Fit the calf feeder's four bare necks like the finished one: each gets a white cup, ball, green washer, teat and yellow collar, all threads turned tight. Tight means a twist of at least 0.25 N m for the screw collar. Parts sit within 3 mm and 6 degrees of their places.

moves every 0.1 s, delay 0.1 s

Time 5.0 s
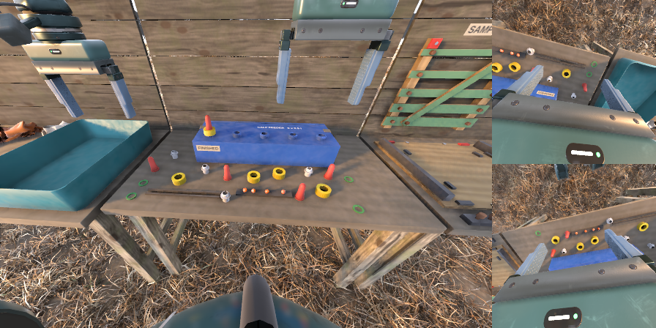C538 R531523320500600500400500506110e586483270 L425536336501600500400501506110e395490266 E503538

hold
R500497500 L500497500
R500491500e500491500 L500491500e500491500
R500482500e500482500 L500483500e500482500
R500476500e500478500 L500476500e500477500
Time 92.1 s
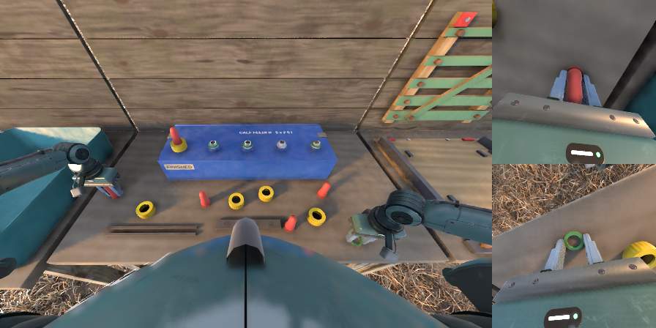C548 R590639291501600500401501514035e634548243 L376638334500600500400500500027e374554264 E500548

hold
R499495500 L500487500
R497486502 L501473500
R493478511 L503460501
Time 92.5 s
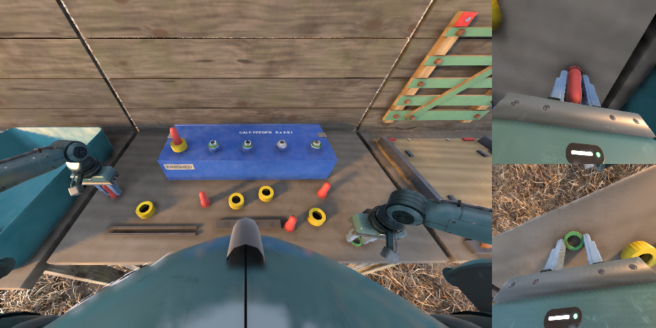C548 R589638291500600500401500514035e634548243 L376634333500600500400500500026e373553264 E500548

R487476520 L506452502
R482478527 L510448504
R480481530e492513528 L513448505
R479482531 L519450507
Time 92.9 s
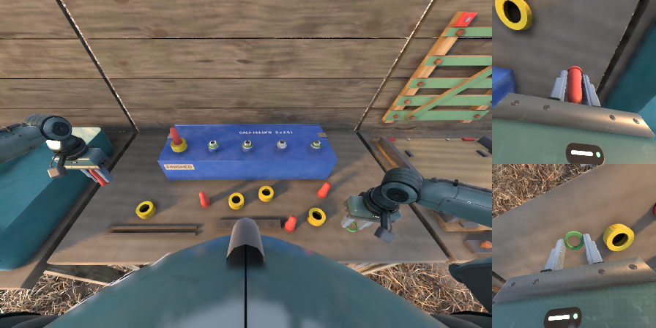C548 R583628300500600500401500514035e633550247 L379614335499600500400499500026e371547261 E500548

R479481532 L524453510
R479481532 L530457512
R479481532 L535461514e509492522
R479482531 L540467516e512491526
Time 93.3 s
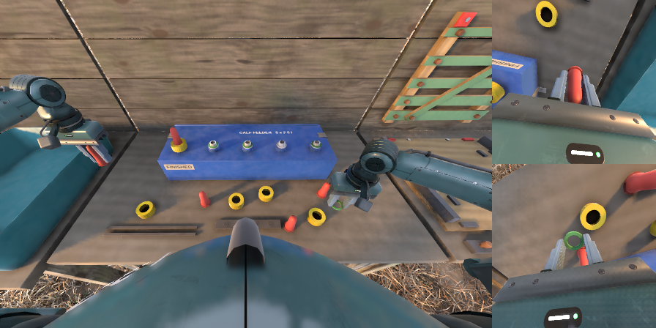C548 R574620314500600500401500514035e628555261 L390594339500600500400500500026e372544265 E500548

R479482532 L543471517
R479482532500499499500 L546476518
R479482531 L547481519
R479481531 L548486520
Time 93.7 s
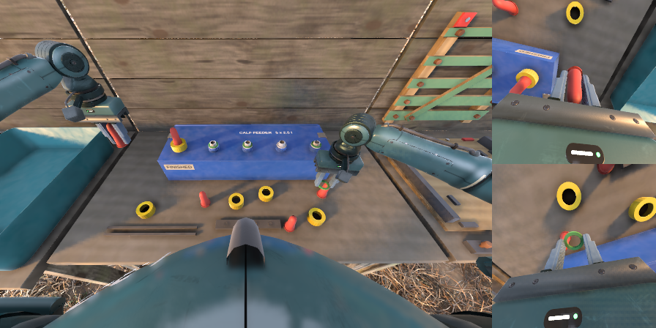C548 R565612328500600499401500514035e620558275 L410582347500600500400500500026e379541277 E500548

R479481532 L549489520
R478481532 L551491520
R479482532 L550492520e533493531
R479482532 L550492520e536492530
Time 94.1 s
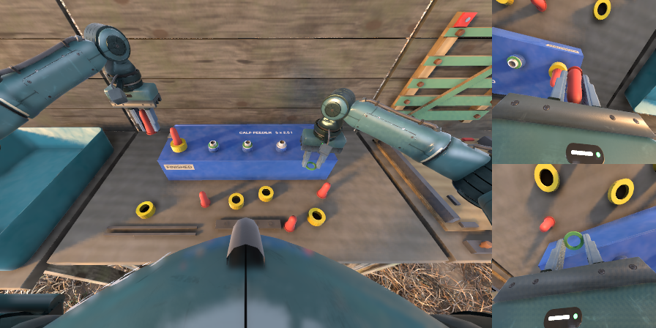C548 R556604342500600499401500514035e609558288 L431577355500600500400500500026e391540291 E500548

R479482531501500500500 L551492521501500500500e540492527
R479481531 L551494521
R479481532 L550498520
R479482532 L547509519
